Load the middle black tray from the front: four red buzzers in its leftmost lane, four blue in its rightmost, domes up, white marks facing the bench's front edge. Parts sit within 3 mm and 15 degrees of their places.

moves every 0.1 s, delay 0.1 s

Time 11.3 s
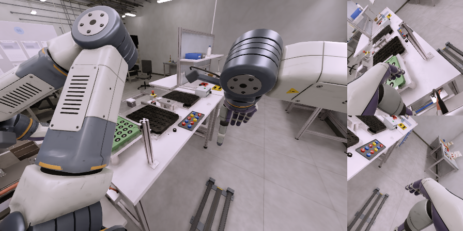C531 R542558321500600500557500582096t515488623i521606624m504606625r487607622l472604602e599519257 L416583323500600500443500418097t515512623i521394624m504394625r487393622l472396602e467502325 E534531

hold
R500498500 L500498500
R500493500e500493500 L500493500e500493500
R500486500e500486500 L500487500e500486500
R500480500e500480500 L500480500e500480500
R500475500e499477500 L500475499e501478499
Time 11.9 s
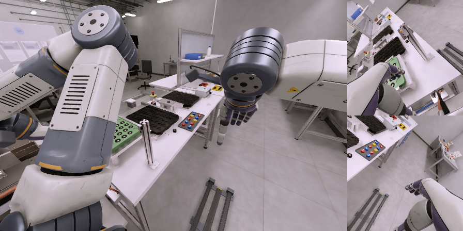C531 R542558321500600500557500582096t515488623i521606624m504606625r487607622l472604602e598518257 L416583323500600500443500418097t515512623i521394624m504394625r487393622l472396602e468502325 E534531

R500473500e499476499 L500473500e502477499
R500476500e499477500 L500476500e501478499
R500478500e500478500 L500478500e500478500
R500479500e500478500 L500479500e500478500
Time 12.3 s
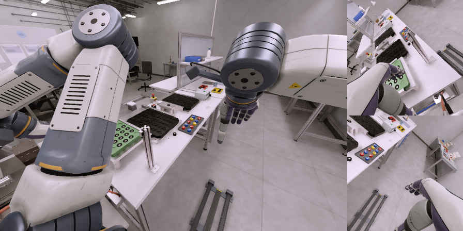C531 R542556321500600500557500582096t515488623i521606624m504606625r487607622l472604602e598518257 L416582323500600500443500418097t515512623i521394624m504394625r487393622l472396602e468502325 E534531

R500478500e500478500 L500478500e500478500
R500478500e500479500 L500478500e500478500
R500479500e500479500 L500478500e500478500
R500480500e500479500 L500479500e499479500
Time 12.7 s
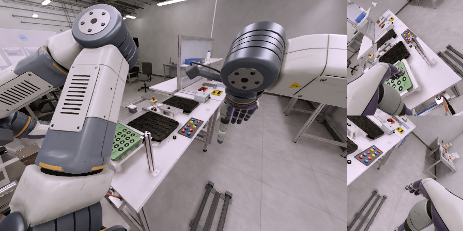C531 R542556321500600500557500582096t515488623i521606624m504606625r487607622l472604602e598518257 L416582323500600500443500418097t515512623i521394624m504394625r487393622l472396602e468502325 E534531

R500479500e500479500 L500479500e500479500
R500479500e500479500 L500479500e500479500
R500480500e500479500 L500480500e500479500
R500480500e500479500 L500481500e499479501
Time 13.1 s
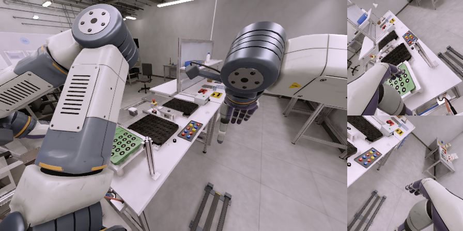C531 R542556321500600500557500582096t515488623i521606624m504606625r487607622l472604602e598518257 L416581322500600500443500418097t515512623i521394624m504394625r487393622l472396602e468502325 E534531

R500483500e501480501 L500484500e498480502
R500489500e501486501 L500489500e497484502
hold
hold
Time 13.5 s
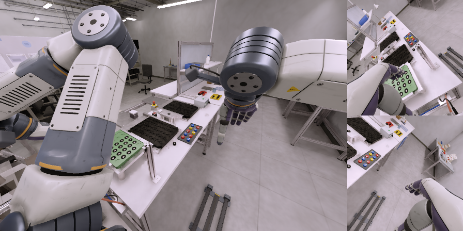C531 R542558321500600500557500582096t515488623i521606624m504606625r487607622l472604602e599518257 L416583323500600500443500418097t515512623i521394624m504394625r487393622l472396602e468502325 E534531

hold
hold
hold
hold
B501500502
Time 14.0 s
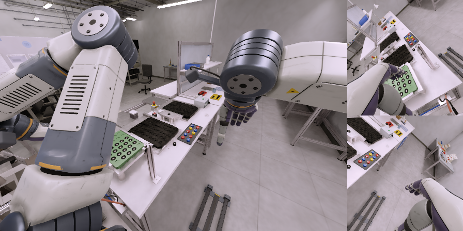C531 R542558321500600500557500582096t515488623i521606624m504606625r487607622l472604602e599519257 L416583323500600500443500418097t515512623i521394624m504394625r487393622l472396602e467502325 E534531

B504500507
B508500514
B512500521
B516500527
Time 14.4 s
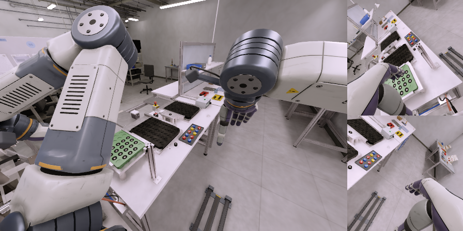C531 R542558321500600500557500582096t515488623i521606624m504606625r487607622l472604602e599519258 L416583323500600500443500418097t515512623i521394624m504394625r487393622l472396602e468502326 E534531

B520499533
B524498539
B529498546
B533497552
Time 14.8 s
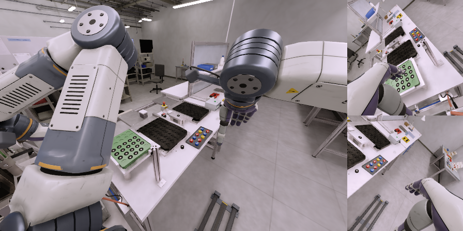C531 R542558321500600500557500582096t515488623i521606624m504606625r487607622l472604602e599519257 L416583323500600500443500418097t515512623i521394624m504394625r487393622l472396602e468502325 E534531

B537494557
B542492561
B546489565
B550485570
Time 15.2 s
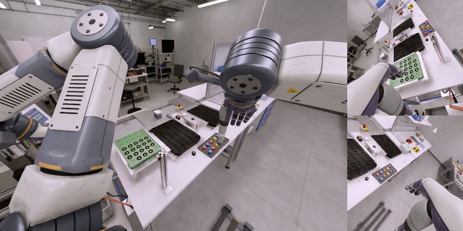C531 R542558321500600500557500582096t515488623i521606624m504606625r487607622l472604602e599519257 L416583323500600500443500418097t515512623i521394624m504394625r487393622l472396602e468502326 E534531

B553482574
B555478577
B557473579
R500500500 B558468581
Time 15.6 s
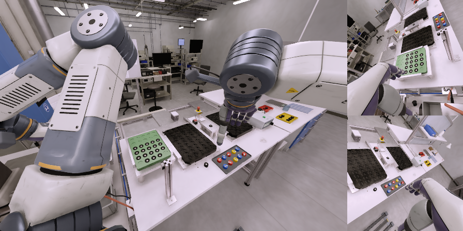C531 R542558321500600500557500582096t515488623i521606624m504606625r487607622l472604602e599518257 L416583323500600500443500418097t515512623i521394624m504394625r487393622l472396602e467502325 E534531

B558464583
B556460584
B555455586
B552451586
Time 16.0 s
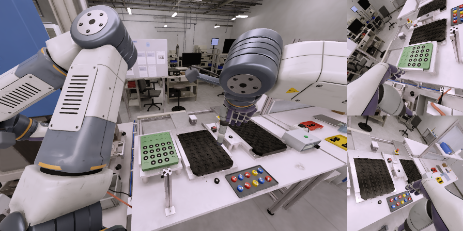C531 R542558321500600500557500582096t515488623i521606624m504606625r487607622l472604602e598518257 L416583322500600500443500418097t515512623i521394624m504394625r487393622l472396602e467502325 E534531

B548448584
B545446584
B540445582
B535445580
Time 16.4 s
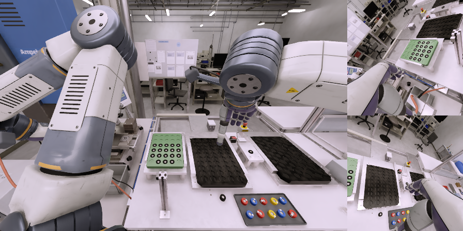C531 R542558321500600500557500582096t515488623i521606624m504606625r487607622l472604602e598518257 L416583322500600500443500418097t515512623i521394624m504394625r487393622l472396602e467502325 E534531

B530446578
B525447575
B520449571
B516452567
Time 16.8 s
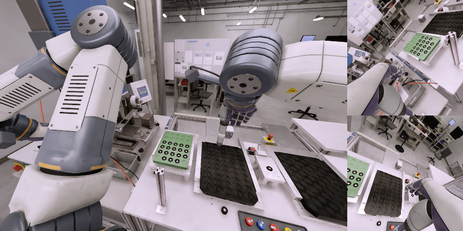C531 R542558321500600500557500582096t515488623i521606624m504606625r487607622l472604602e598518257 L416583322500600500443500418097t515512623i521394624m504394625r487393622l472396602e467502325 E534531

B513455564
B509459559
B506464554
B504469548
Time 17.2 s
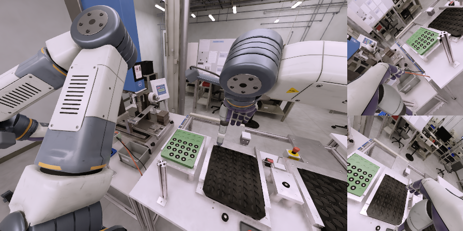C531 R542558321500600500557500582096t515488623i521606624m504606625r487607622l472604602e598518257 L416583323500600500443500418097t515512623i521394624m504394625r487393622l472396602e467502325 E534531

B503472543
B501476536
B500481530
B500486524
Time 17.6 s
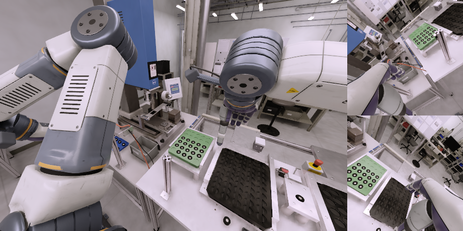C531 R542558321500600500557500582096t515488623i521606624m504606625r487607622l472604602e599518257 L416583322500600500443500418097t515512623i521394624m504394625r487393622l472396602e467502325 E534531

B500490518
B500493511
hold
hold
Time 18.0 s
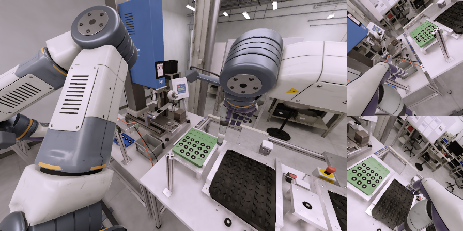C531 R542558321500600500557500582096t515488623i521606624m504606625r487607622l472604602e599518257 L416583323500600500443500418097t515512623i521394624m504394625r487393622l472396602e467502325 E534531

hold
hold
E498501
E483509
E456523
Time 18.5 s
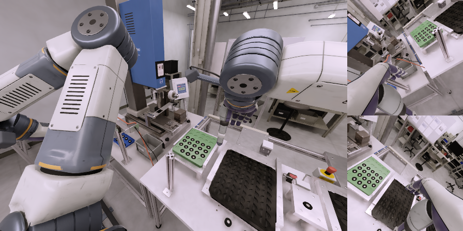C531 R542558321500600500557500582096t515488623i521606624m504606625r487607622l472604602e599518257 L415583322500600500443500418097t515512623i521394624m504394625r487393622l472396602e467502325 E534531

E422542
E391558
E370569
E361574
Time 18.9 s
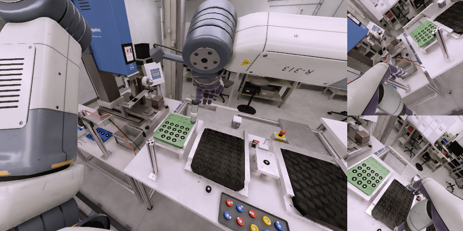C540 R516555329500600500533500594096t515488623i521606624m504606625r487607622l472604602e588515283 L394580297500600500467500406097t515512623i521394624m504394625r487393622l472396602e443499313 E519540

E367571
E388560
E419543
hold
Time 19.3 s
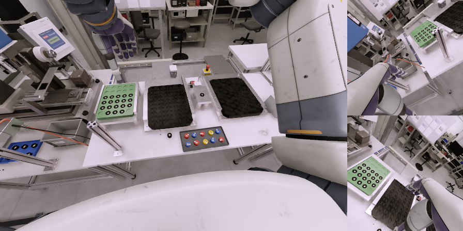C557 R460549324500600500477500597096t515488623i521606624m504606625r487607622l472604602e546510323 L374575231500600500523500403097t515512623i521394624m504394625r487393622l472396602e407493272 E486557

hold
hold
hold
hold
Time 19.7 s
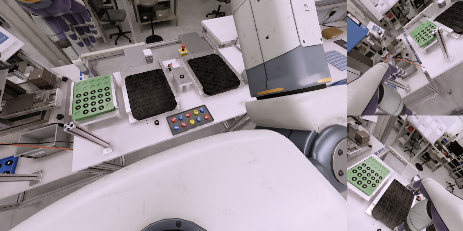C562 R446548318500600500462500592096t515488623i521606624m504606625r487607622l472604602e531508330 L376573213500600500538500408097t515512623i521394624m504394625r487393622l472396602e402492258 E477562

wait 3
Ri501500500r500495501
Rm501500500r500472499l501485506
Ri502500500m502500500r501440477l505454502
Rr502440452l507436478
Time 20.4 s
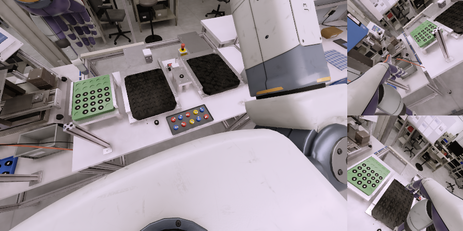C562 R446548318500600500462500592096t515488623i522605624m504606625r487589622l472596606e531508330 L376573212500600500538500408097t515512623i521394624m504394625r487393622l472396602e402492257 E477562

Rr504464447l506451454
Rl504479458
Rl501499476
hold
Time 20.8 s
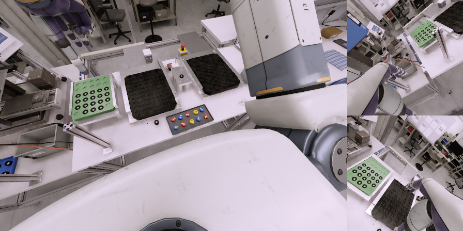C562 R446548318500600500462500592096t515488623i523606624m506606625r490540568l478538565e531508330 L376573212500600500538500408097t515512623i521394624m504394625r487393622l472396602e402492257 E477562

R502503501500501500500t500509501i501488501m500491500r500500499l501501497
R507509502500504500500t500512501i501485501m500488500
R514518504500508500500t500512501i500486500m500488500e510494499
R522529507500512500500t500512500i500489500m500488500e514494500
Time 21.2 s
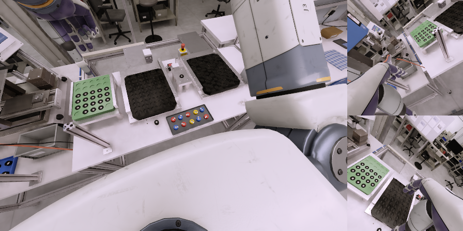C562 R448550318500600500465500594083t515497624i524593625m506597625r490540566l479539560e531509331 L376573212500600500538500408097t515512623i521394624m504394625r487393622l472396602e402492258 E477562

R530538509500517500500t500513500i500488500m500488500
R536547511500521500500t500513500i500487500m500488500
R538552513500522500500t500512500i500488500m500488500
R539554513500523499500t500511500i500495500m500488500e511510508
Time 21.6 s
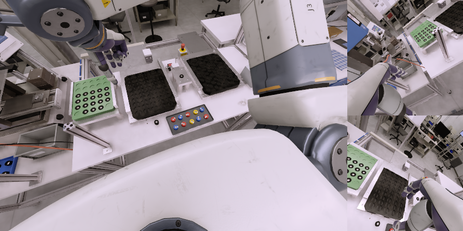C562 R460567322499600500490500599054t515512624i524578625m506583625r490540566l479539560e537509333 L376573212500600500538500408097t515512623i521394624m504394625r487393622l472396602e402492258 E477562

R539553513500523499500i500496500m501495500e510506505
R540552512500523500500t500502500m501495500e509511507
R539553511500523500500t500498500i500499500m500499500
R539553512500523499500t500504499i500497499m500496499r500500499l500500499
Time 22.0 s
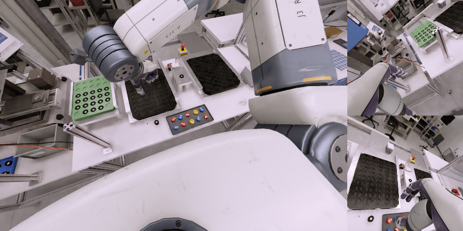C562 R477589327499600500522500598039t515520624i524573625m507574625r490540566l479539560e542515336 L376573212500600500538500408097t515512623i521394624m504394625r487393622l472396602e402492258 E477562

R539554513500523499500t500501500i500499500m500499500
R539553513500522500500t500507499i500497500m500497499l500500499
R539554512500522500500t500500501i500501500m500500501
R539553511500522500500i500501500m500501500r500500501
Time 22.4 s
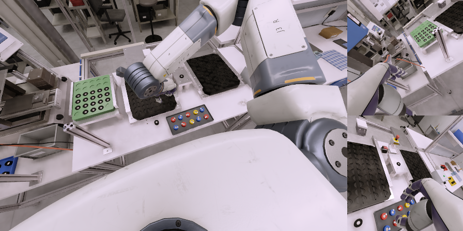C562 R493611331500600500552500586033t515523624i524571625m506571625r490540565l479539559e546527341 L376573212500600500538500408097t515512623i521394624m504394625r487393622l472396602e402492257 E477562

R539553511500523500500
R538554512500523500500t500499500
R538554512500522499500
R538555512500521499500
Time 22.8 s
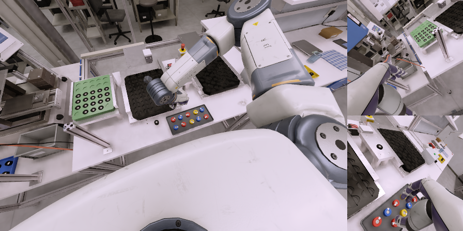C562 R509634336500600500576501565036t515521625i524572625m506573625r490540566l479539559e554542345 L376573212500600500538500408097t515512623i521394624m504394625r487393622l472396602e402492257 E477562

R536553511500520500500
R533550510500519500500
R528543508501516500500
R519534506501511500500e512526496
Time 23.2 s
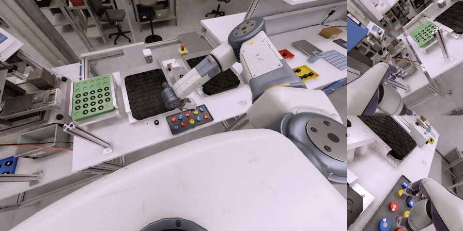C562 R523655340500600499591500541036t515521625i524572625m506573625r490540566l479539559e561556344 L376573212500600500538500408097t515512623i521394624m504394625r487393622l472396602e402492257 E477562

R511522503500507500500e511521496
R505511502e506510498
Re501501500
hold
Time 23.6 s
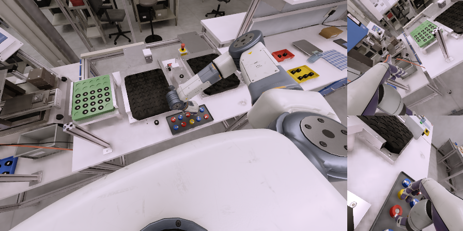C562 R527663342500600500594500533036t515521625i524572625m506573625r490540566l479539559e565564343 L376573212500600500538500408097t515512623i521394624m504394625r487393622l472396602e402492257 E477562

hold
hold
hold
R498506499
R497511498
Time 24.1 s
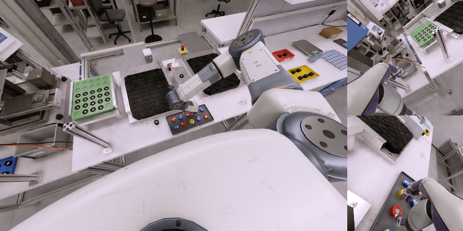C562 R527662342500600500594500533037t515521625i524572625m506573625r490540566l479539559e565564343 L376573212500600500538500408097t515512623i521394624m504394625r487393622l472396602e402492258 E477562

R498513498
R499511499
R500508500
R500505501
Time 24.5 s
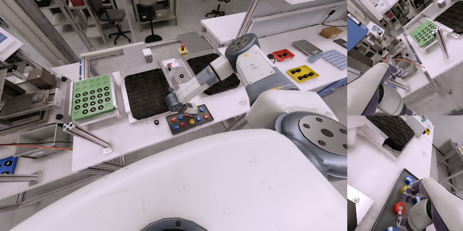C562 R527667341500600500594500533037t515521625i524572625m506573625r490540566l479539559e563567343 L376573212500600500538500408097t515512623i521394624m504394625r487393622l472396602e402492258 E477562

R500503500
hold
hold
Rt500506500i500496500m500495500
hold
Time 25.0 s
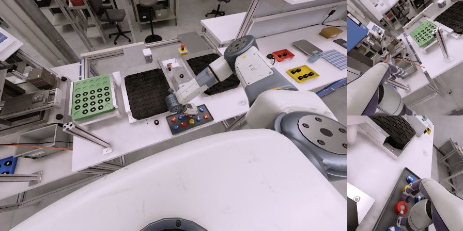C562 R526668341500600500594500533036t515521625i524572625m506573625r490540566l479539559e563568343 L376573212500600500538500408097t515512623i521394624m504394625r487393622l472396602e402492258 E477562

Rt500506500i500496500
Rt500505500i500496500m500495500
Rt500505500i500496500
Rt500500499i500498500m499500500
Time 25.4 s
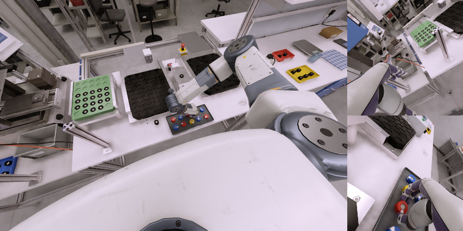C562 R526668341500600500594500533026t515527625i524568625m506567625r490540566l479539559e563568343 L376573212500600500538500408097t515512623i521394624m504394625r487393622l472396602e402492258 E477562

Rt501508498i499498500m500498499r500500499
Rt501516495i499495498m500494497r500500497l500500498
R500499500t502522493i499491497m500491496l501500497
R500491500t502519494r500500497
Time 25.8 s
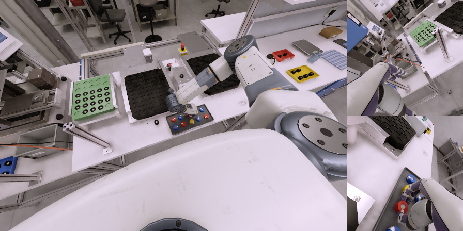C562 R526668341500600500594500533023t515529624i524567625m506567625r490540565l478539558e563568343 L376573212500600500538500408097t515512623i521394624m504394625r487393622l472396602e402492258 E477562

R500482500i499490498m499490497r500500497l501501497
R500473500r500500497
R500469500r500500497l500500498
R500478500r500501497l500500498
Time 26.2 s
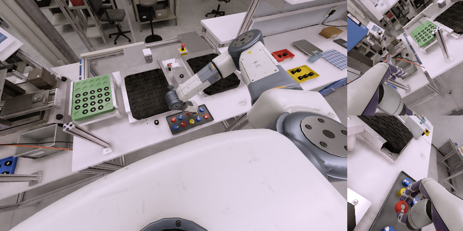C562 R526660341500600500594500533022t515529624i524567625m506566625r490540561l479540555e565564343 L376573212500600500538500408097t515512623i521394624m504394625r487393622l472396602e402492258 E477562

hold
Rr500501497l500501498
hold
hold
